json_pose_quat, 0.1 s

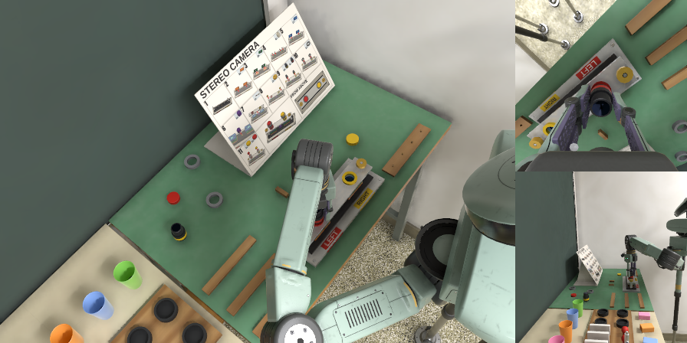R 529 -76 928, 0 0 -100, 84 54 0, 36. Base. Camera 323 447 2007, 30 -45 -84, -91 -40 -11
{"arm": {"position": [0.529, -0.076, 0.928], "rotation": [0.002, 0.477, 0.879, -0.001], "gripper": 0.036}, "base": [0.000, 0.000, 0.000]}

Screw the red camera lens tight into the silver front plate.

{"arm": {"position": [0.528, -0.076, 0.927], "rotation": [0.002, 0.676, 0.737, -0.002], "gripper": 0.026}}
